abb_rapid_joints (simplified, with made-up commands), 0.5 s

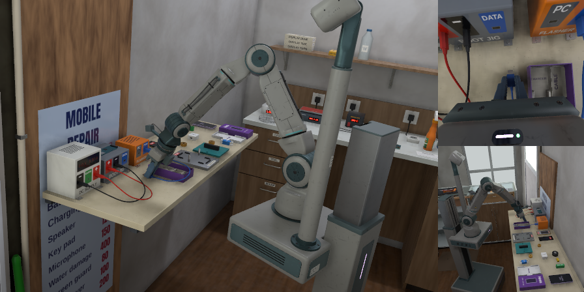R joints -6 29 32 117 -58 22 62, 522 268 918, 39 16 -91, 36 -93 -1, 16. Torso joints 500. Camera -595 1189 1548, 62 -71 -33, -72 -68 12
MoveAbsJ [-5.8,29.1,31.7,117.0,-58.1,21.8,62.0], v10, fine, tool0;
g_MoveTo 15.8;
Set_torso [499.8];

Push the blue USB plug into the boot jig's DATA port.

MoveAbsJ [6.2,19.8,45.7,118.9,-43.3,28.5,49.2], v200, fine, tool0;
g_MoveTo 0.0;
